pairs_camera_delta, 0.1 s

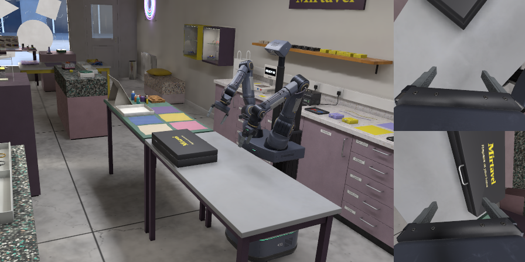R 129 -84 2688, -49 87 5, -82 -44 -36, 110. L 290 76 2328, -35 87 35, 49 -15 86, 110. Base. Camera 1774, 4 -95 -30

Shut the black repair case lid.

done
